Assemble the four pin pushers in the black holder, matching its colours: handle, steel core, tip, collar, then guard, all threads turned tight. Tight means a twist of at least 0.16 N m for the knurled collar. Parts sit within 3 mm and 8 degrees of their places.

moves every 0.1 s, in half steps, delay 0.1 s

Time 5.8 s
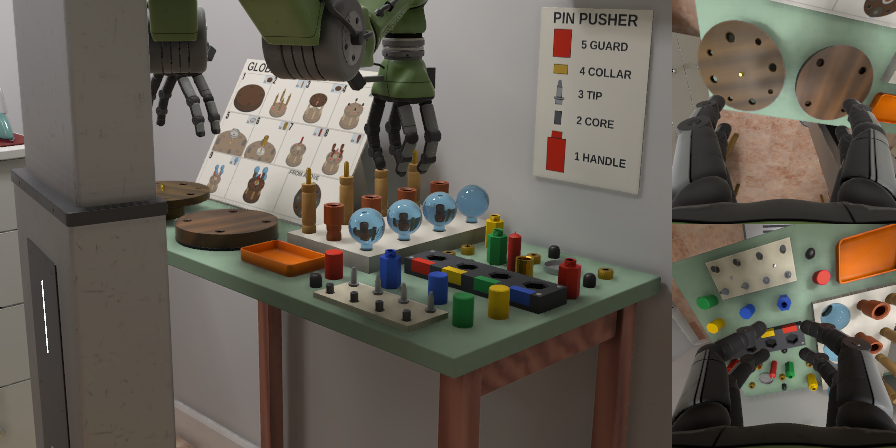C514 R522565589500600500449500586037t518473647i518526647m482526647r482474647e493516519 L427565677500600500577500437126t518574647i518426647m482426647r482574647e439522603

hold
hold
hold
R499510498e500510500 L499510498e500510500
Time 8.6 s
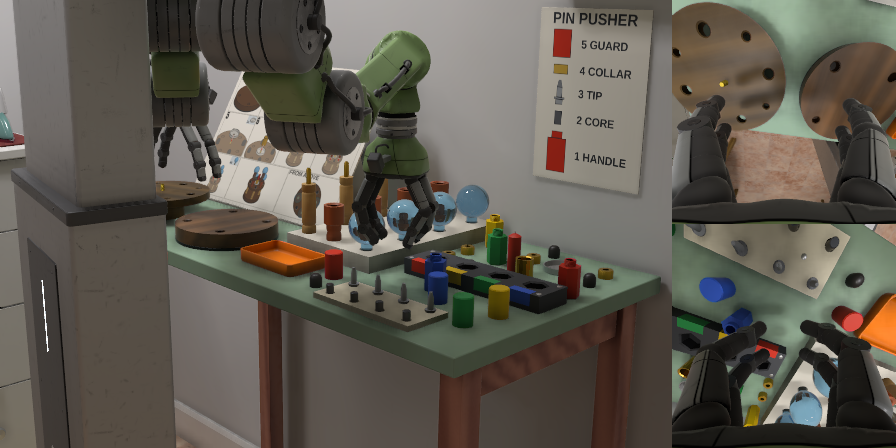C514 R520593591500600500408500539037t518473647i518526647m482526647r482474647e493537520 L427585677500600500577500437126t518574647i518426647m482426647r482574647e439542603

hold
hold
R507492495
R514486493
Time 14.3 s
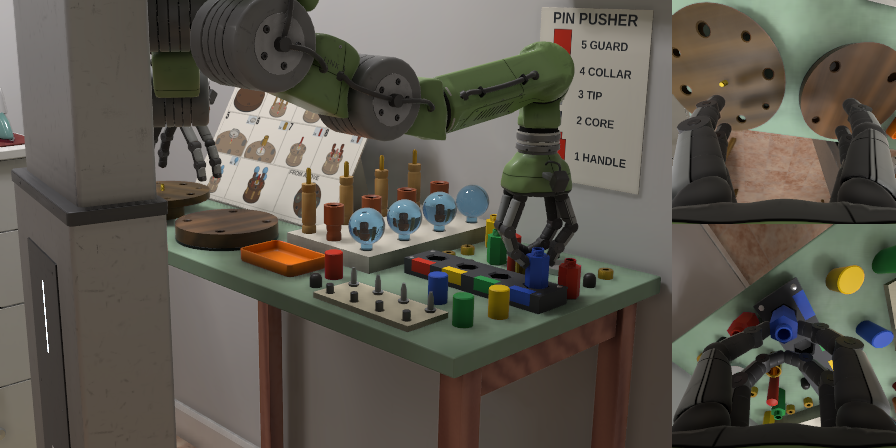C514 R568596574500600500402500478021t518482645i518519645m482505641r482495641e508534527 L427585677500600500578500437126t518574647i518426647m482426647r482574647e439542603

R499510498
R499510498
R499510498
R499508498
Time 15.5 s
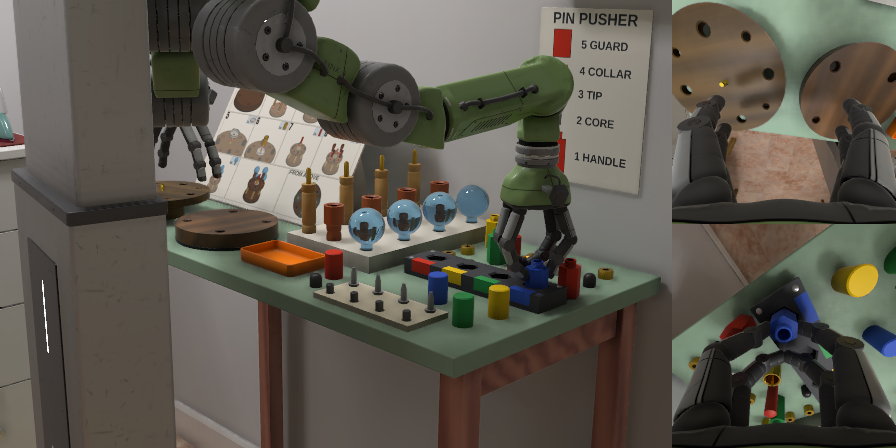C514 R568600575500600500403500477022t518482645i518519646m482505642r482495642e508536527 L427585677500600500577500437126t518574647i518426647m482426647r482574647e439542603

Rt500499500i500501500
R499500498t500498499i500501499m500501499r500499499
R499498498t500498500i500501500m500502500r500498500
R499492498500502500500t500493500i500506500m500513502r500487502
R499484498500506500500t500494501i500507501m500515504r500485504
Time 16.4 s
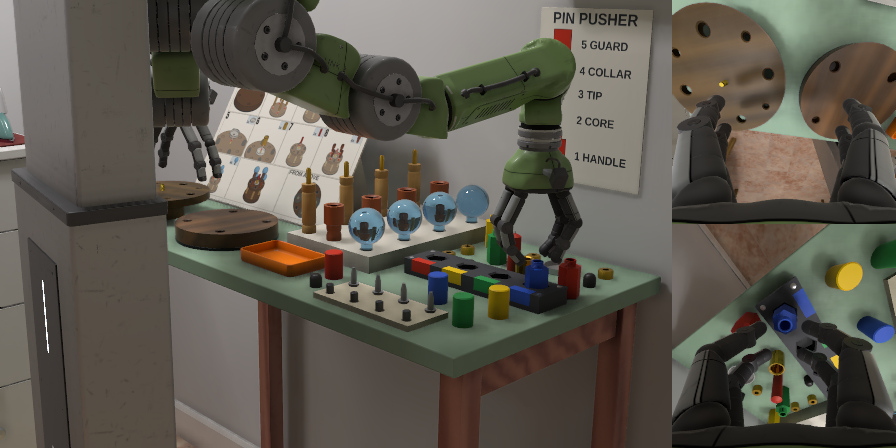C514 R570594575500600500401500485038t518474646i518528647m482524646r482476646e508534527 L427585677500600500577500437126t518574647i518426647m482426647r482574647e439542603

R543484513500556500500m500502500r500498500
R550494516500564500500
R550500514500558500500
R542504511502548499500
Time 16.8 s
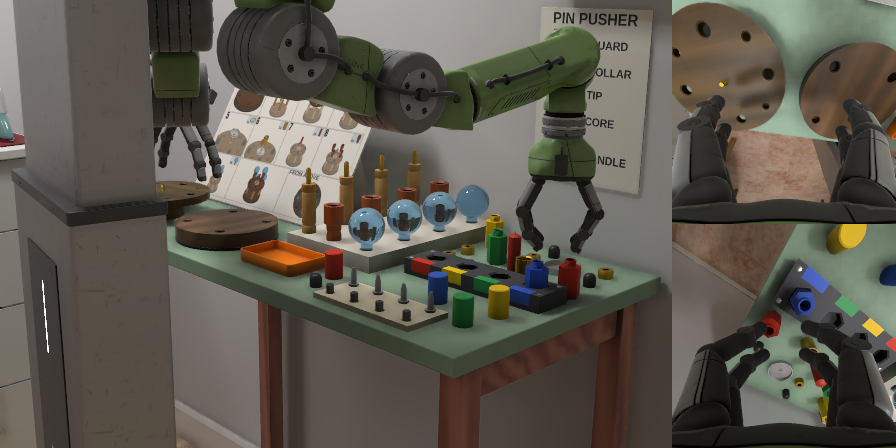C514 R580591579500600499405500531037t518474647i518527646m482526646r482474646e518533533 L427585677500600500577500437126t518574647i518426647m482426647r482574647e439542603

R528506507502534499500
R513508502500518500500
R504506499500508500500
hold
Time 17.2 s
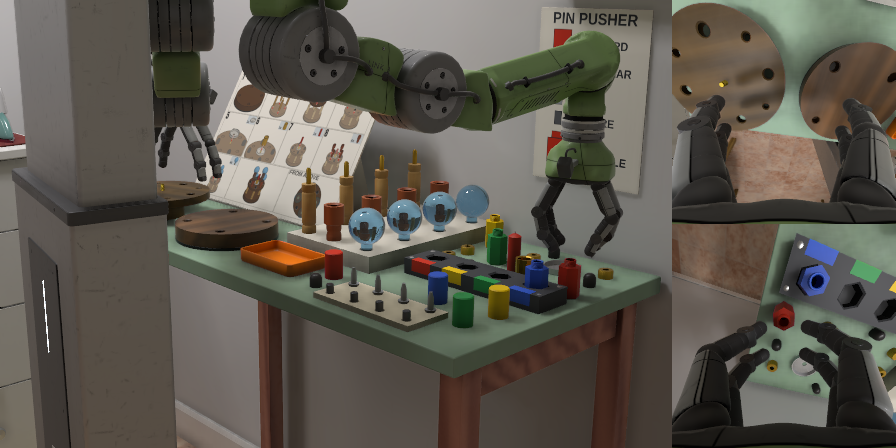C514 R585593580499600500412500547037t518474647i518527646m482526646r482474646e522533535 L427585677500600500577500437126t518574647i518426647m482426647r482574647e439542603

hold
hold
hold
R499506498
R499514498
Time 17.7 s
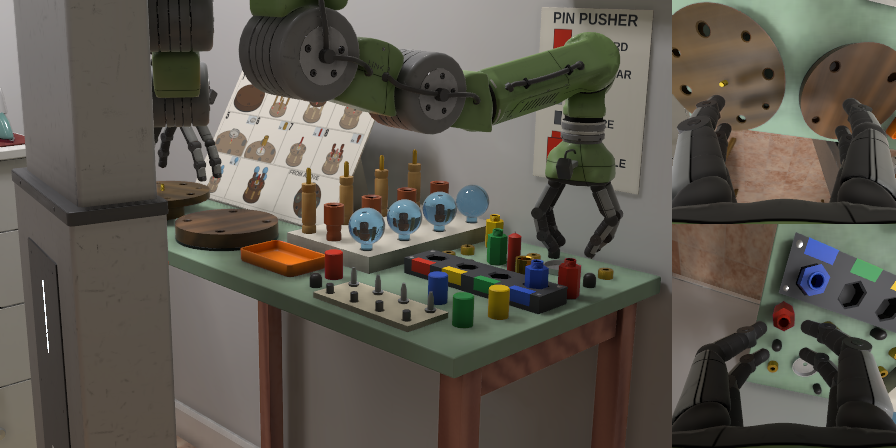C514 R585593580500600500412500547037t518474647i518527646m482526646r482474646e522533535 L427585677500600500578500437126t518574647i518426647m482426647r482574647e439542603

R499524498501502497500
R499532498
R499528498500500500500
R499518498t500503500i500498500m500498500r500502500
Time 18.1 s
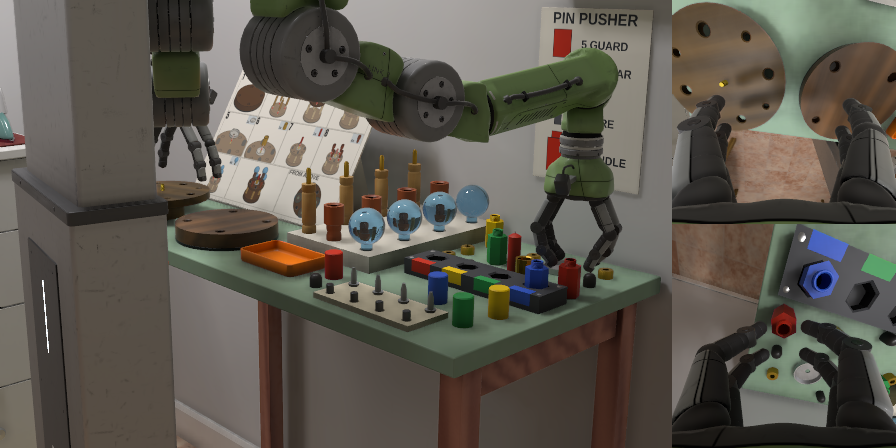C514 R585599580500600500412500548037t518474647i518527646m482526646r482474646e522535535 L427585677500600500577500437126t518574647i518426647m482426647r482574647e439542603

R499510498t500508500i500492500m500492500r500508500
Rt500506500i500494500m500495500r500505500
R499500498t500509497i500486496m500486496r500514496
Rt500521491i500469486m500469486r500531486
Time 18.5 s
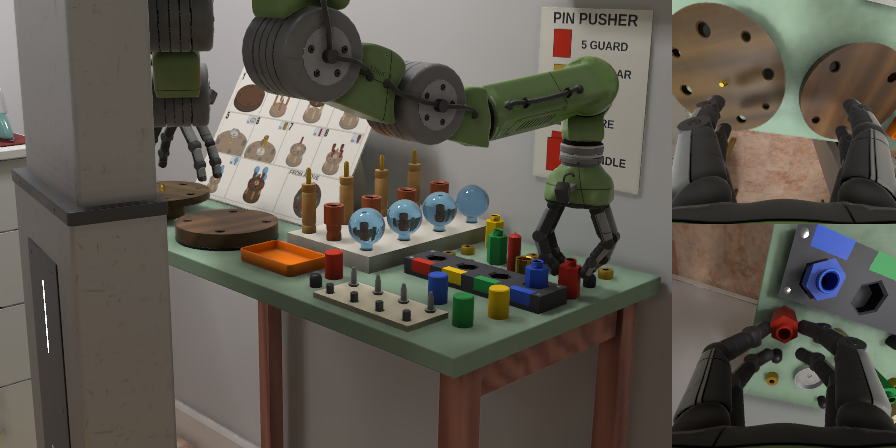C514 R585601580500600500412500548025t518480646i518521646m482519646r482481646e522536535 L427585677500600500577500437126t518574647i518426647m482426647r482574647e439542603

Rt500532482i500455472m500457473r500543473
Rt500534481i500454470m500466476r500534476
Rt500535479i500453469m500469478r500531478
Rt500535480
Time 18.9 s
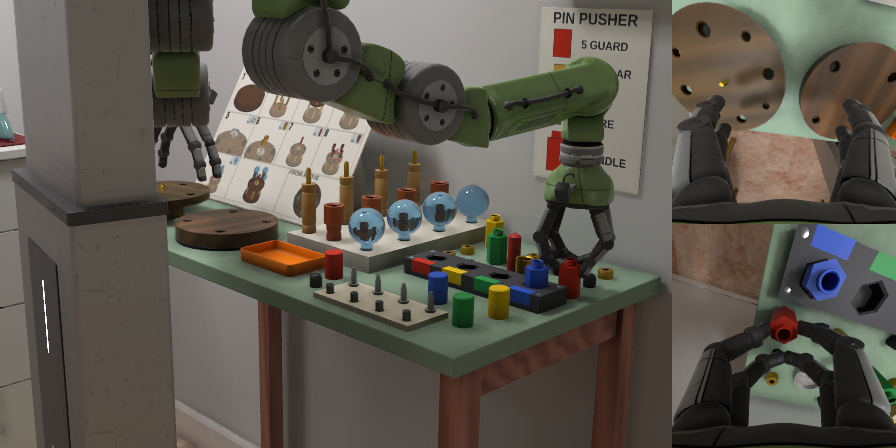C514 R585601580500600500412500548021t518482645i518519645m482505640r482495640e522536535 L427585677500600500577500437126t518574647i518426647m482426647r482574647e439542603

hold
Rt500534481
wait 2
R497490499
R498478501
R498460505500504500500
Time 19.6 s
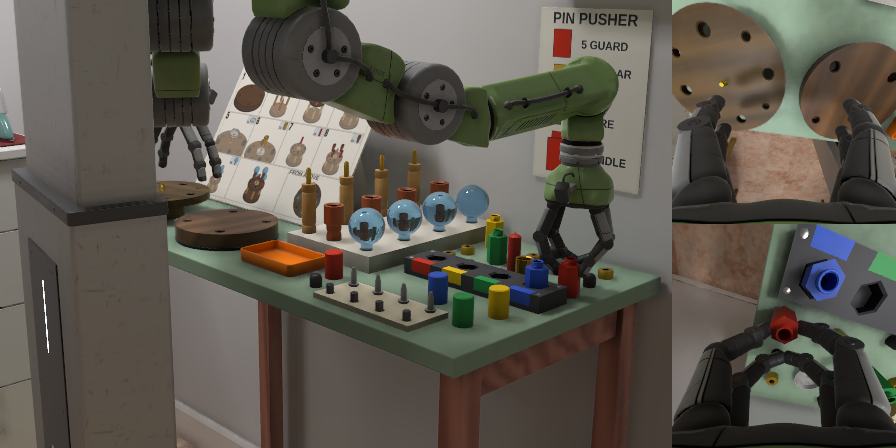C514 R585600580500600500412500548021t518482645i518519645m482505640r482495640e522536535 L427585677500600500577500437126t518574647i518426647m482426647r482574647e439542603

R494446513500506500500
R487440528500508500500
R477442544500508500500
R467448556500510500500
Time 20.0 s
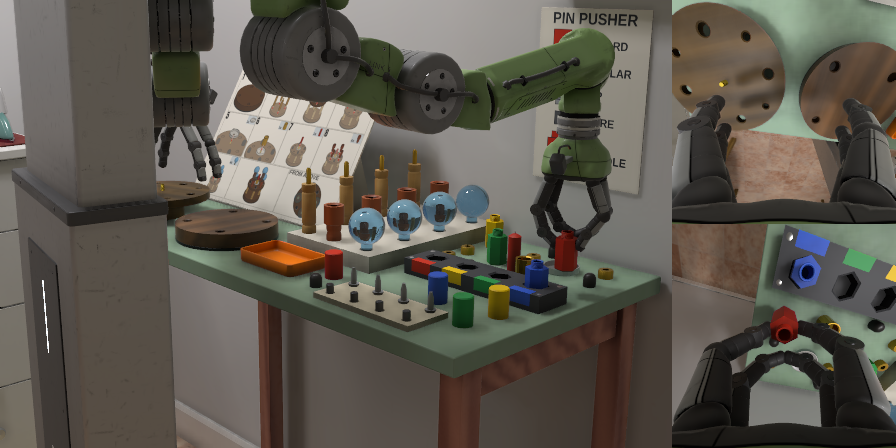C514 R583590583500600500414500551021t518482645i518519645m482505640r482495640e522533537 L427585677500600500577500437126t518574647i518426647m482426647r482574647e439542603

R457456564500512500500
R442466565501514502500
R430476561501514502500e479486524 Le500502500
R420486551500516500500
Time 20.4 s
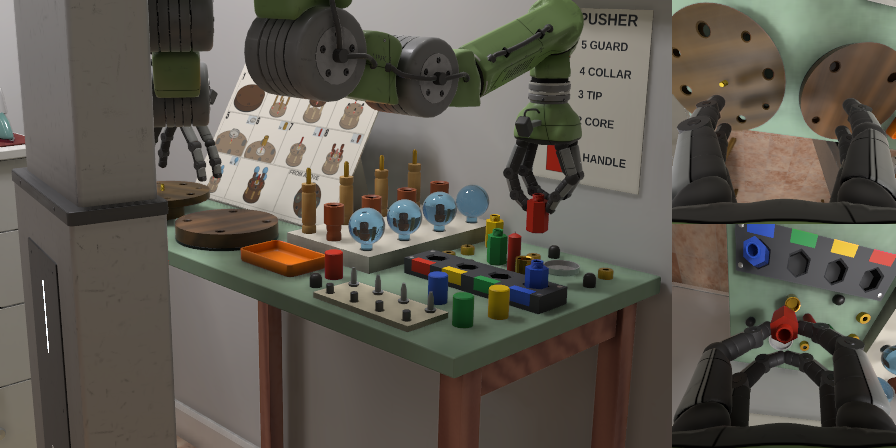C514 R574580597500600500419500559021t518482645i518519645m482505640r482495640e520529543 L427585677500600500577500437126t518574647i518426647m482426647r482574647e439542603

R414494539500516500500
R413506524501514502500
R418516514503512501500
R429528504503510501500
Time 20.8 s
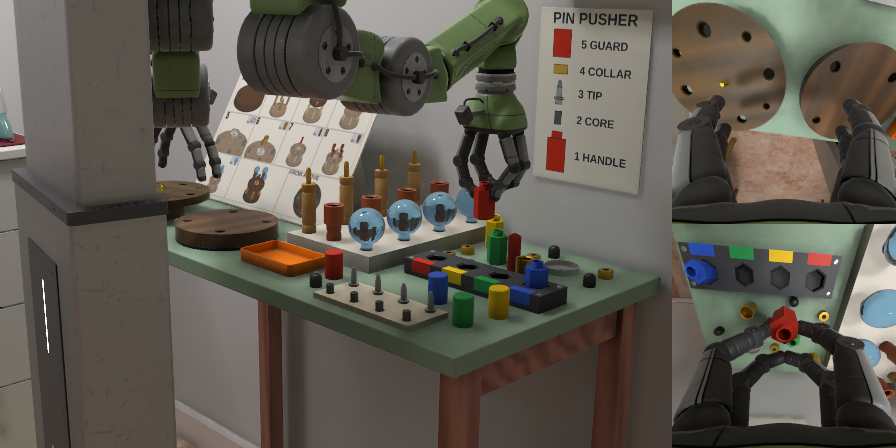C514 R556579607501600499426501568021t518482645i518519645m482505640r482495640e512530544 L427585677500600500578500437126t518574647i518426647m482426647r482574647e439543603

R442540497501508502500
R461550497500506500500
R476550498500506500500
R488538496
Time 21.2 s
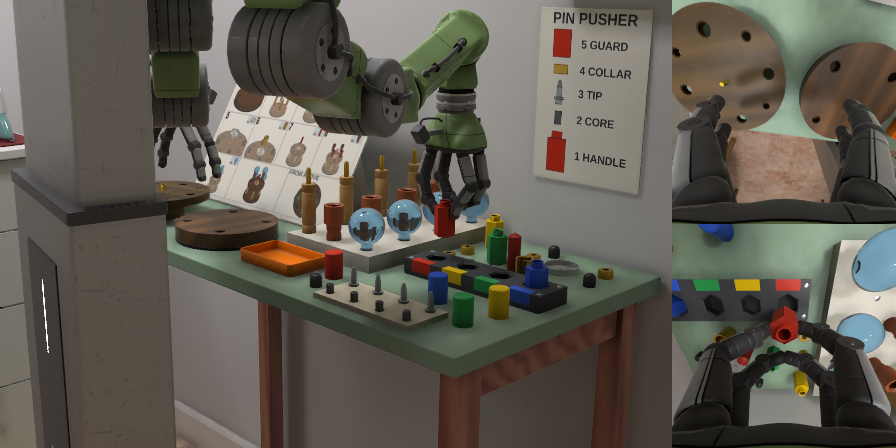C514 R543588607501600500431501572021t518482645i518519645m482505640r482495640e506536541 L427585677500600500578500437126t518574647i518426647m482426647r482574647e439543603

R494526496501502502500
R499512496
hold
hold
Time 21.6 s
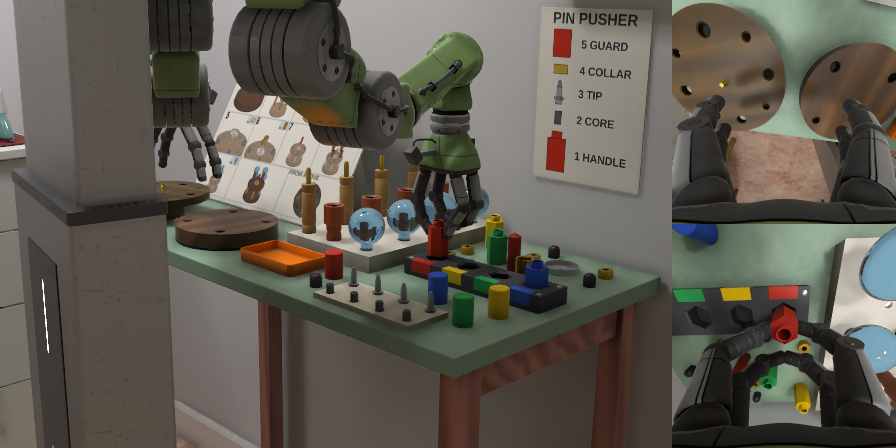C514 R542594607500600500433500574021t518482645i518519645m482505640r482495640e505539540 L427585677500600500577500437126t518574647i518426647m482426647r482574647e439543603

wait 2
R499500498
R499504498
R499506498
R499506498
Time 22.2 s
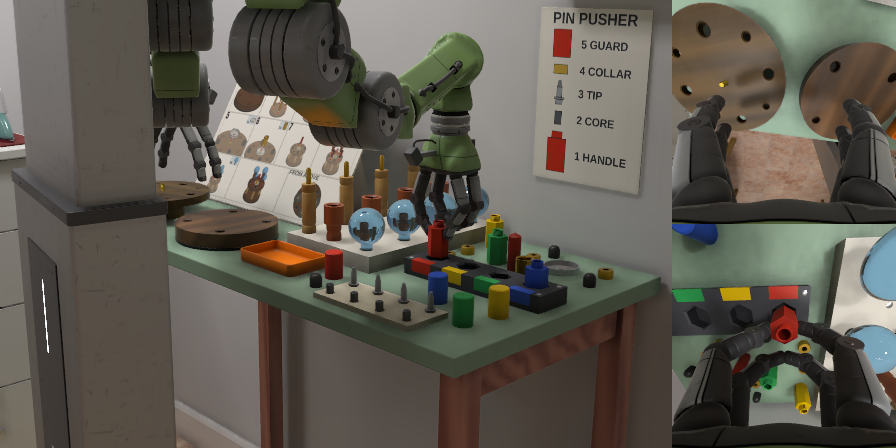C514 R542595607500600500432500574021t518482645i518519645m482505640r482495640e505539540 L427585677500600500578500437126t518574647i518426647m482426647r482574647e439543603

R499508498
R499510496
R499510496
R499510498
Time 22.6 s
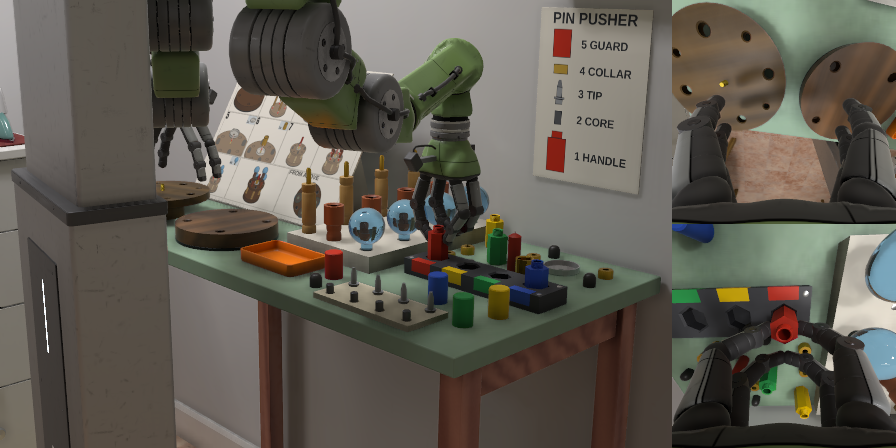C514 R542597607500600500432500574021t518482645i518519645m482505640r482495640e505540540 L427585677500600500577500437126t518574647i518426647m482426647r482574647e439543603

R499508498
R499508498
R499510498
R499510498
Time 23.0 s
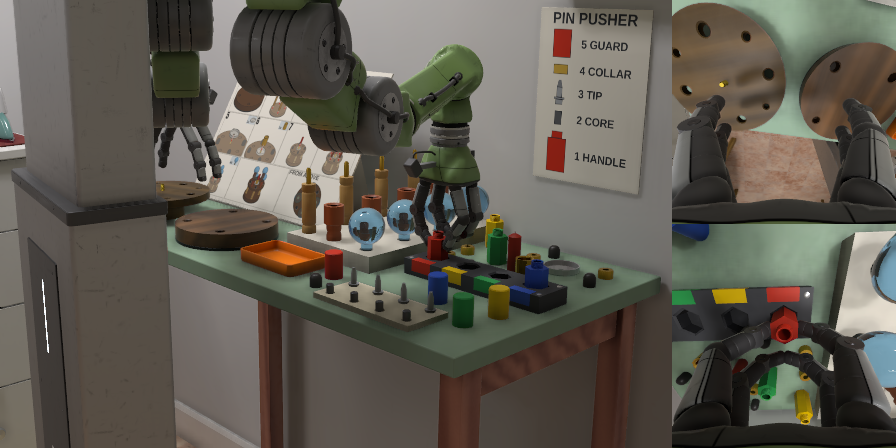C514 R542599607500600500433500574021t518482645i518519645m482505640r482495640e505541540 L427585677500600500577500437126t518574647i518426647m482426647r482574647e439543603

hold
hold
hold
R499500498500496500500t500518492i500473488m500483491r500517491
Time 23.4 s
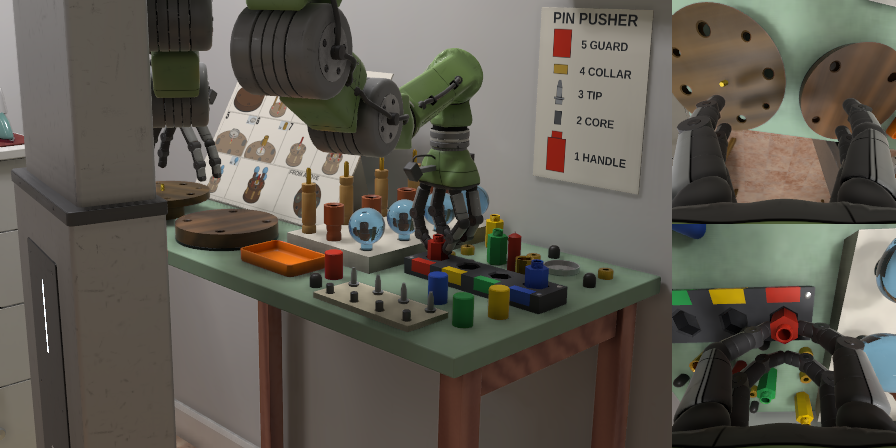C514 R542600607500600500432500574021t518482645i518519645m482505640r482495640e505541540 L427585677500600500578500437126t518574647i518426647m482426647r482574647e439543603

R499500498500494500500t500500501i500499500m500499500r500501500
Rt500499500i500501500m500501500r500499500
Rt500499500i500501500
R499500496t500499499i500501500m500501499r500499499
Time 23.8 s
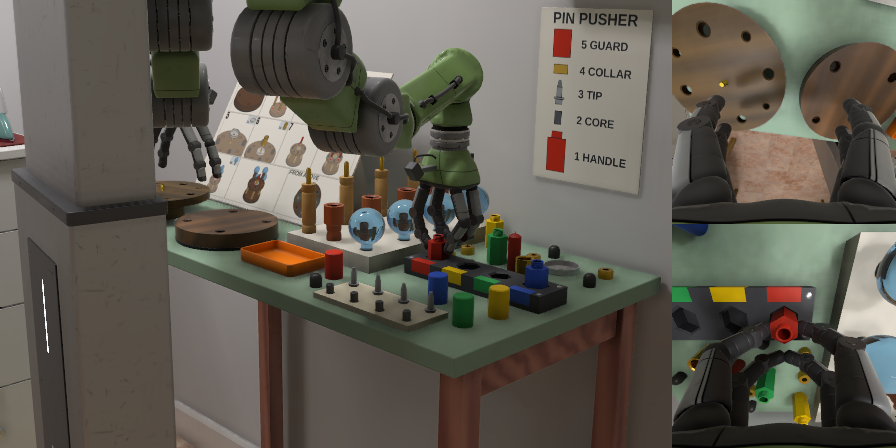C514 R542600607500600500430500572025t518480646i518522646m482507641r482493641e505541540 L427585677500600500577500437126t518574647i518426647m482426647r482574647e439543603

R499498496t500498500i500502500m500502500r500498500
R499492498502502499500t500493500i500506500m500512503r500488503
R501484497502504499500i500506500m500515504r500485504
R501472497500502500500t500496501i500503501m500514504r500486504
R504464501500496500500m500509503r500491503
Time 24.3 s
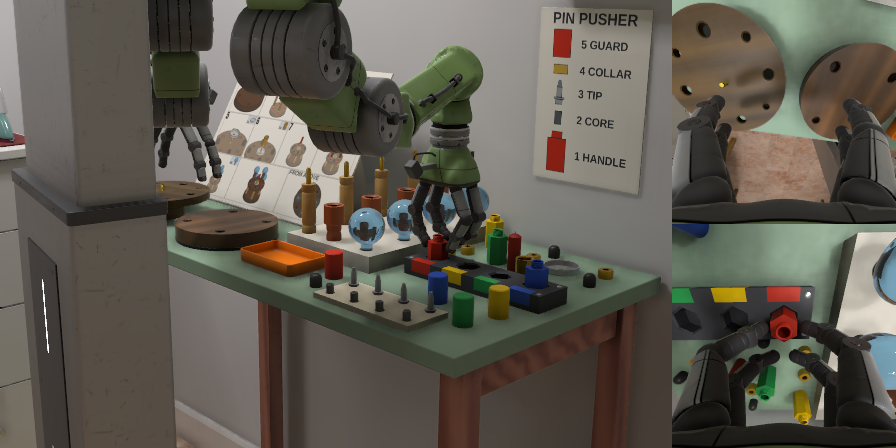C514 R542599607500600500432500573036t518474646i518526646m482516644r482484644e505541539 L427585677500600500577500437126t518574647i518426647m482426647r482574647e439543603

R517468511500480500500m500505502r500495502
R530476519500464500500m500503501r500497501
R542482528500446500500m500502500r500498500
R548488534500432500500
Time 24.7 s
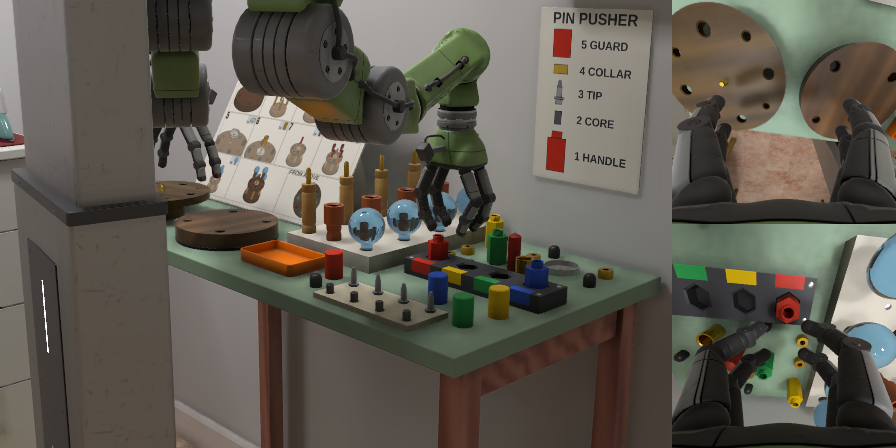C514 R545592610500600500422500562038t518473647i518527647m482525647r482475647e507537543 L427585677500600500578500437126t518574647i518426647m482426647r482574647e439543603

R551492535500426500500
R550496533501426497500
R545500526501436497500
R537504521502450499500
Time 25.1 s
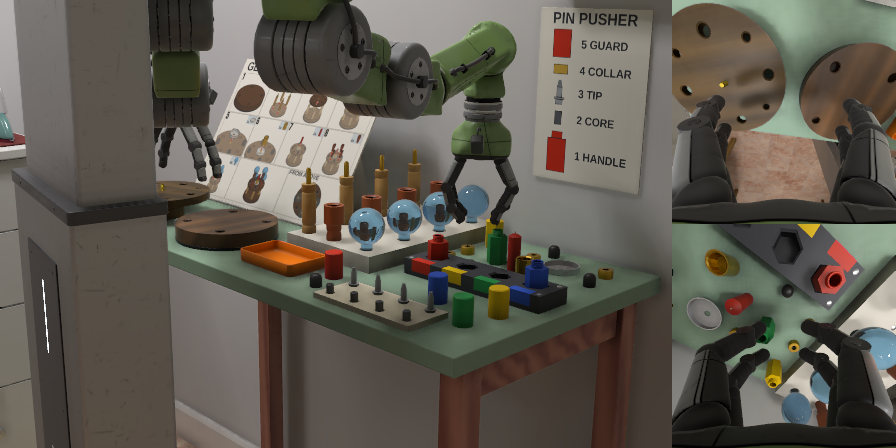C514 R556591618500600500401500513038t518473647i518527647m482526646r482474646e515531553 L427585677500600500577500437126t518574647i518426647m482426647r482574647e439543603

R524508515502466499500
R513508506502482499500
R504504501
R501500497
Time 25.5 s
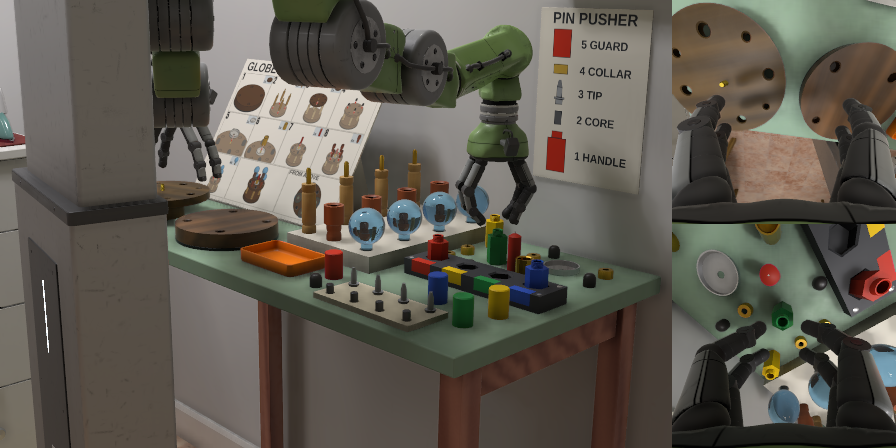C514 R562593622500600500401500486038t518473647i518527647m482526646r482474646e520528557 L427585677500600500577500437126t518574647i518426647m482426647r482574647e439543603

hold
hold
R499506498
R499516498
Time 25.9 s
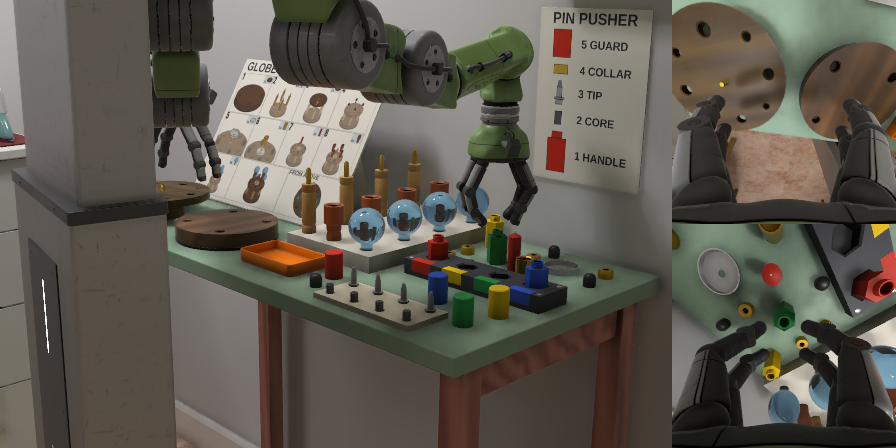C514 R563593622500600500401500485038t518473647i518527647m482526646r482474646e520528557 L427585677500600500578500437126t518574647i518426647m482426647r482574647e439543603

R499526498
R499530496
R499526496500502500500
R499520496t500503500i500497500m500498500r500502500
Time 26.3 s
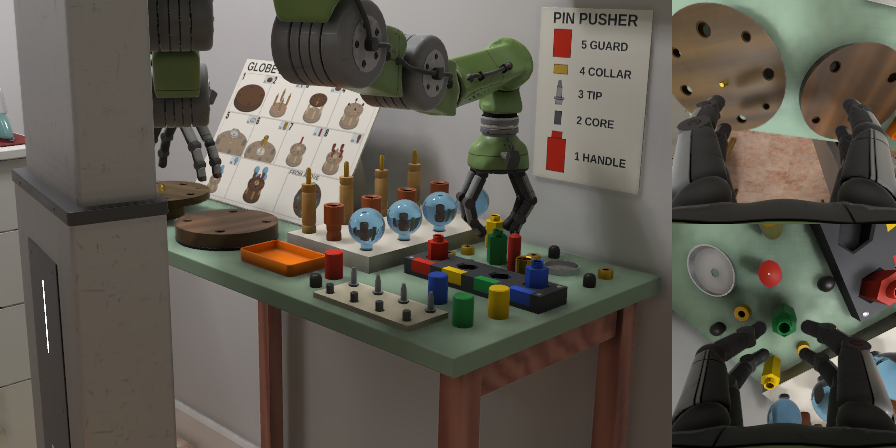C514 R563599622500600500401500486038t518473647i518527647m482526646r482474646e520530557 L427585677500600500577500437126t518574647i518426647m482426647r482574647e439543603

R499510498t500509500i500491500m500492500r500508500
R499504498t500504500i500497500m500497500r500503500
Rt500510497i500485495m500485496r500515496
Rt500522490i500468484m500469485r500531485
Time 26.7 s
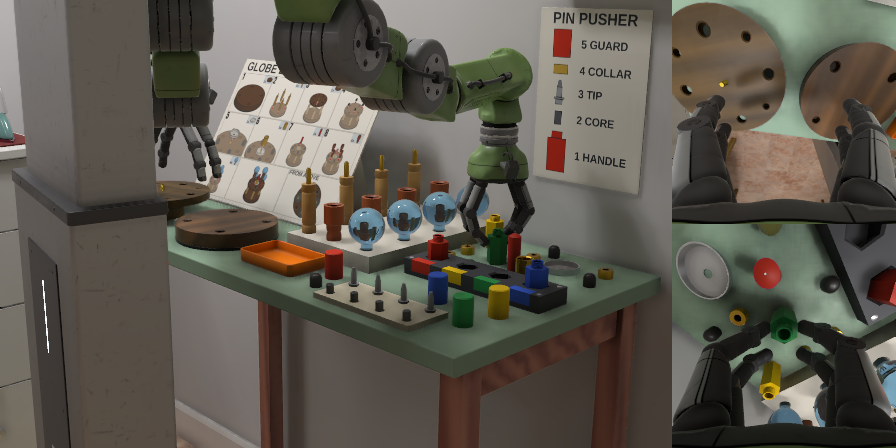C514 R563601622500600500401500486027t518479647i518522647m482522646r482478646e520531558 L427585677500600500577500437126t518574647i518426647m482426647r482574647e439543603

Rt500533481i500454471m500456472r500544472
Rt500534480i500454470m500466476r500534476
Rt500535481i500454470m500470480r500530480
Rt500534481
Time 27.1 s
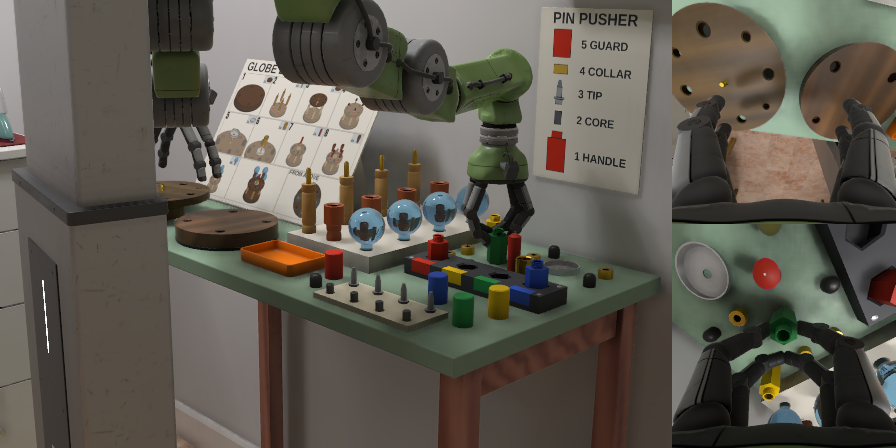C514 R563601622500600500401500486021t518482645i518519645m482505640r482495640e520531558 L427585677500600500577500437126t518574647i518426647m482426647r482574647e439543603

hold
Rm500470479r500530479
R499496498
R499488496500496500500
R496480495500492500500
R485468486500482500500
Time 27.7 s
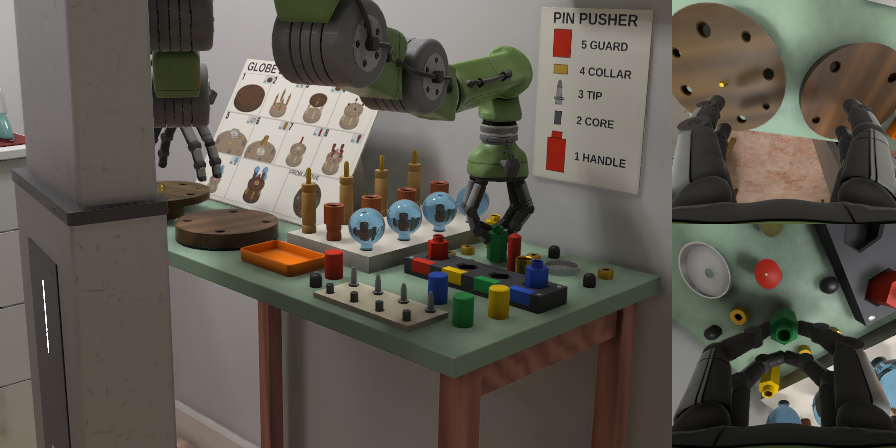C514 R562600622500600500401500484021t518482645i518519645m482505640r482495640e520531557 L427585677500600500577500437126t518574647i518426647m482426647r482574647e439543603

R470460475500470500500
R451460456500454500500
R440468436500442500500
R446482417500428500500
